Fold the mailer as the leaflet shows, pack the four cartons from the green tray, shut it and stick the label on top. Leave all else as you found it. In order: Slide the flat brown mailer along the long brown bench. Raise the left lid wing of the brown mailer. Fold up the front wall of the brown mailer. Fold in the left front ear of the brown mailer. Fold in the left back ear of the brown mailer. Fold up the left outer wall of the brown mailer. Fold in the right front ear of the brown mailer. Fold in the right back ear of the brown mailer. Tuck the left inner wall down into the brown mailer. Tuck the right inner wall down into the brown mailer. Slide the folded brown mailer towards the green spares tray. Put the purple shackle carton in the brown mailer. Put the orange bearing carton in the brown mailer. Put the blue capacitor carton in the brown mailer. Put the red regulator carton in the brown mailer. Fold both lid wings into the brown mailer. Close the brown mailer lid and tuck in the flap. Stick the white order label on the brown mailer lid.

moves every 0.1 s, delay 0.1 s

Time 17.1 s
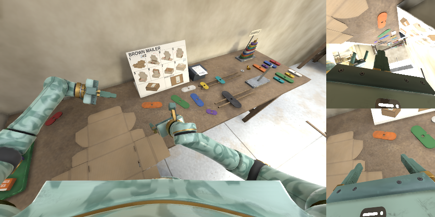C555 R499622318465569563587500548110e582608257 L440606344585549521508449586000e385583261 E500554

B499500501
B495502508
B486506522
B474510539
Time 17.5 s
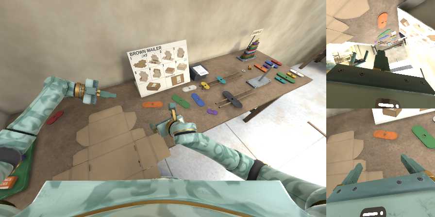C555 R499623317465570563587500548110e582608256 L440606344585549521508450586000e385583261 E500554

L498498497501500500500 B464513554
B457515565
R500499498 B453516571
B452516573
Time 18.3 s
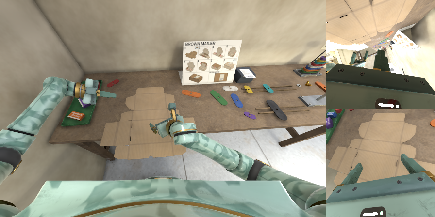C555 R499622318465569563587500548110e582608257 L440606344585549521508449586000e385583261 E500554

B483507526
hold
hold
hold
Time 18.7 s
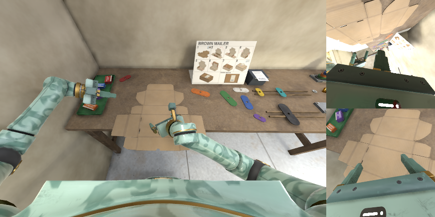C555 R499622318465569563588500548110e582608257 L440606344585549521508449586000e385583261 E500554

hold
hold
hold
hold
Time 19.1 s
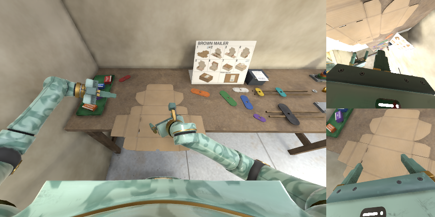C555 R499622318465569563587500548110e582608257 L440606344585549521508449586000e385583261 E500554

hold
hold
R500501500e497504495 L500501499
R500507500e485518479 L500507500e493498501
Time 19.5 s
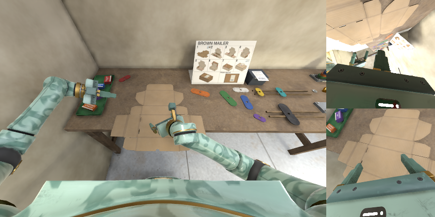C555 R499622318465569563587500548110e582608257 L440606344585549521508449586000e385583261 E500554

R501515500e474532465 L500516500e487500502
R501521500e468538460 L499521500e486505503
R501521501e466534462 L500520500e489509502
R501514501e466524466 L500513500e492506502
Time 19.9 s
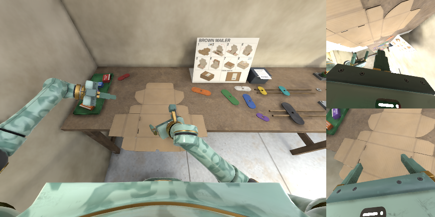C555 R499623315464570562587501549110e573612243 L440607342585549521508449586000e381578259 E500554

R501506499501501500500e469512471 Le494500501
R501500499e481503483
hold
hold
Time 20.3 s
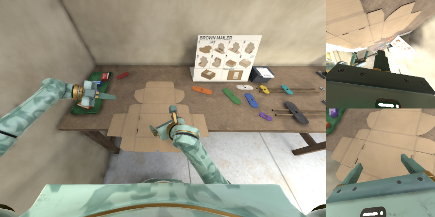C555 R499622314465569563587500549110e561615230 L440606340585549521508449586000e379575258 E500554

hold
R499529499 L499507519
R498553498500501499500 L499515539499499501500
R499544499 L500523548499498501500
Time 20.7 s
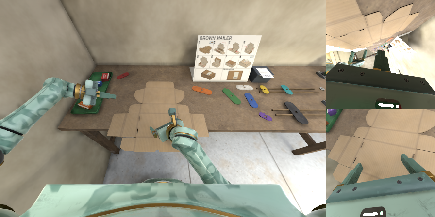C555 R499630314465569563588500548110e563615230 L439608346585549521508449586000e381576261 E500554

R500517500500500500500 L500528544499498501500
L499537532
R500500499 L500542520
L500531509
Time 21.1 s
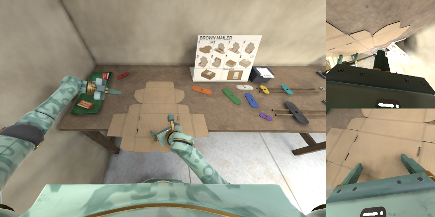C555 R499637314466570563588500548110e566615228 L439621361584549521507450587000e395579277 E500554

L500512503
hold
hold
hold
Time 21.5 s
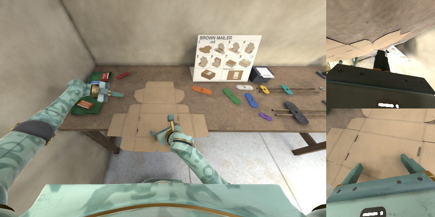C555 R499637314466570563588500548110e566615228 L439626363584550522507450586000e401581281 E500554

hold
L499500500
hold
L500500500
hold
L500500499
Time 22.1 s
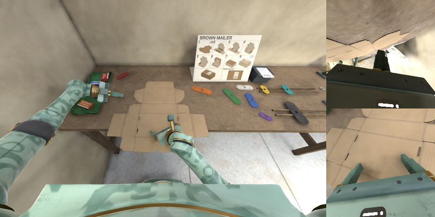C555 R499637314466570563588500548110e566615228 L439626363584550522507450586000e401580281 E500554

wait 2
Le506506499
Le511510499
Le512511499
Le512509500
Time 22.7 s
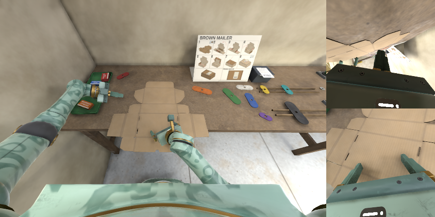C555 R499637314466570563588500548110e566615228 L439626363584550522507450586000e403583281 E500554

Le513509500
Le514508501
hold
hold
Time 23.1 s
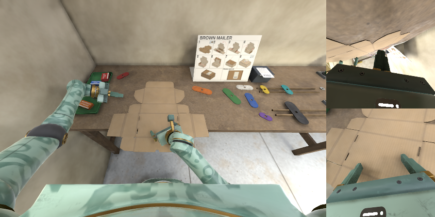C555 R499637314466570563588500548110e566615228 L439626363584550522507450586000e408586281 E500554

hold
R500501500
R500509499
R499517499501500500500
R499513499506501500500
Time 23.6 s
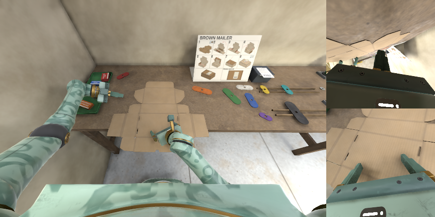C555 R499639314466570563588500548110e567615228 L439626363584550522507450586000e409587281 E500554

R500505499511501500500 L501501500
R501505498513500499500 L507507502
R501504499513500499500e510498492 L513512504
R501504499512500499500e507498492 L516514505
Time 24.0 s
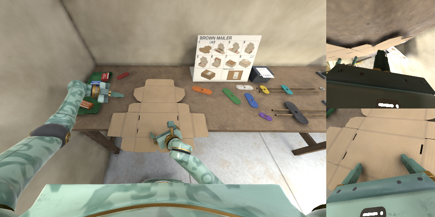C555 R498641314466560573588494547110e569615224 L440628363584550522507450586000e410587282 E500554

R501503500511500499500 L518514506
R500503499506499499500 L528511508
R500503500 L538505510
R501503501500500499500 L545503511
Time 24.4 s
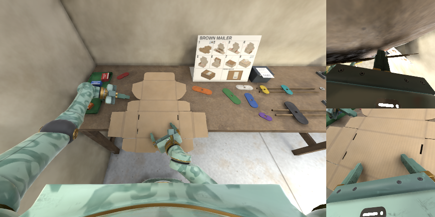C555 R499641313465548581588486546110e572614221 L448633366584550522507450586000e416586286 E500554

R501503501498501499500 L542501510
R501504502492501499500 L527499506
R501504502486500499500 L510496503
R501505502482500500500 L501496500501502500500
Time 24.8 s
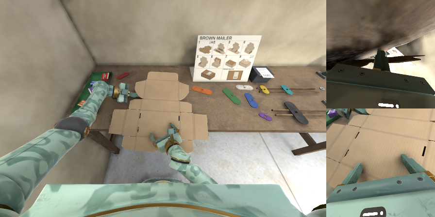C555 R498641313466549580588487546110e571614222 L463634369584550522507450586000e424586288 E500554

R500506501480500500500 L499497499503504500500
R500507501480500501500 L498497498505505499500
R500509501482499501500 L498497496507507499500
R500510500488499502500 L497489492510510500500
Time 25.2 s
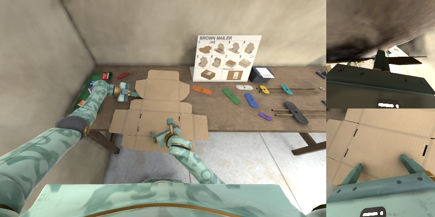C555 R499640314467567567588496547110e566615227 L464633369584549520510448585000e424586289 E500554

R500510500493499502500 L496481490512513500500
L495477487513514499500
L496477486513514498500
L496480484513514499500
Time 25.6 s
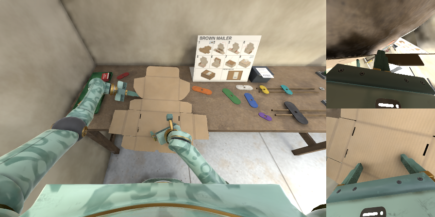C555 R499640314468574560588500547109e564615229 L462626365588546513524434571000e422587288 E500554

L496481483513514499500
L498483482513514498500
L498485480513514498500
L499487479513514499500e496507491
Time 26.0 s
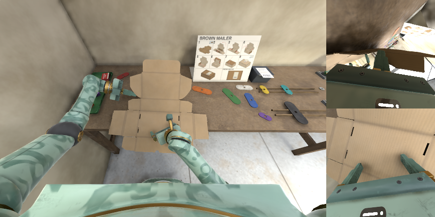C555 R499640314468574560588500547109e564615229 L461618358590543504535422552000e418589284 E500554

L500488478513515499500e496507491
L501490477513515498500e495507491
L501495474512514499500e493508488
L500497469510512499500e491511482
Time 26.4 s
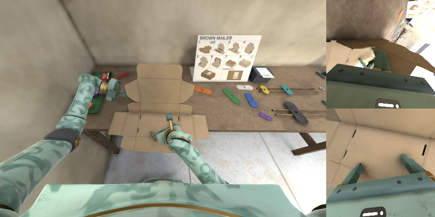C555 R499641314468574559588501547109e564615229 L461613348591542494542413527000e415592279 E500554

L500501464508510499500e489514474
L500508457e488519463
L501512454e489520457
L501511466
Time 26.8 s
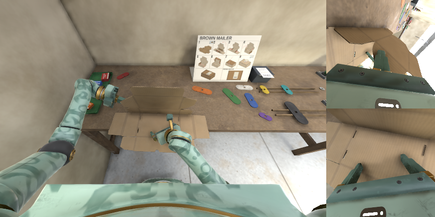C555 R499641314467574559588501547109e564615229 L460613336590543488544411511000e411598269 E500554

L501505487
R500508501 L501495517
L501487540499500500500
L501489553495495501500e514478546
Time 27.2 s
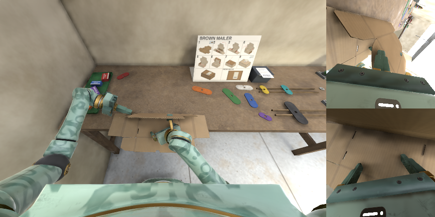C555 R499641314467574559588501547109e564615230 L461616327590542487543411511000e410601263 E500554

L501496554490490501500e518478542
L501504544487487501500
L501508532487486501500
L501510526487485501500
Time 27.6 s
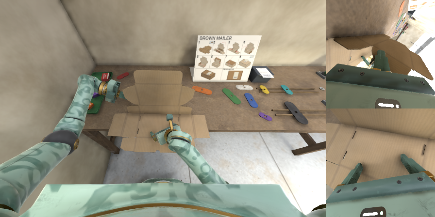C555 R499641314468574559588501547109e564615229 L461613347591541492542413526000e415592280 E500554

L501511525487485502500
L502514523486485502500
L503516521486485501500
L503518521487485501500
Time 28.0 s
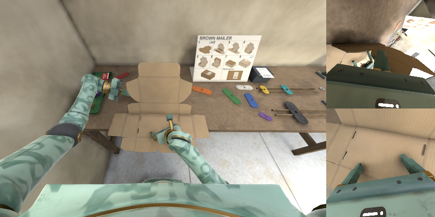C555 R499641314468574559588501547109e564615229 L461618357591542502536421550000e418589284 E500554

L503518519488487501500
L502512512492491501500
L501505505
hold
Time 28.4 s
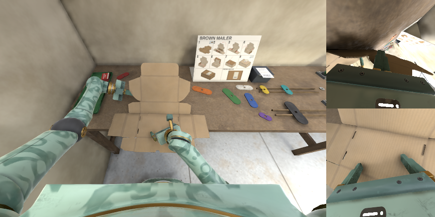C555 R499641314467574559588501547109e564615229 L462624364589544511526431567000e421587287 E500554

hold
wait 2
L500501502
L500501503
hold
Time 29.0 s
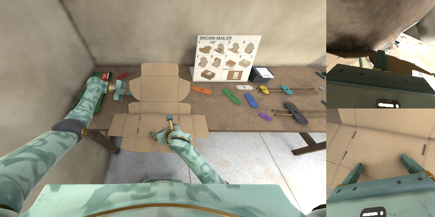C555 R499641314467574559588501547109e564615229 L462624364589544512526431568000e421587287 E500554

hold
hold
Re510500509
Re521499520
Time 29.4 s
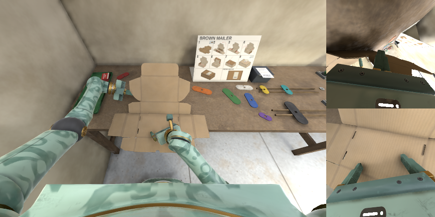C555 R499641314467574559588501547109e564615229 L462624365589544512526431568000e422586288 E500554

R499508501e527496527
R499507501e528494529 L499500500
R500500505500500502500e520495523 L480503498
R501492511504501502500 L455509494
